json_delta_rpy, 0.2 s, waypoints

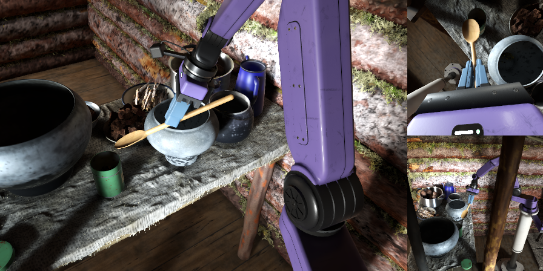R 493 -65 251, 20 35 -92, 87 -50 0, 10. Camera -17 235 701, 61 -46 -65, -58 -82 4

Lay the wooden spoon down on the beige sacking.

{"arm": {"position": {"x": -5.0, "y": 33.4, "z": -25.3}, "rotation": {"roll": 5.0, "pitch": -3.0, "yaw": 7.0}, "grip": 0.00}}
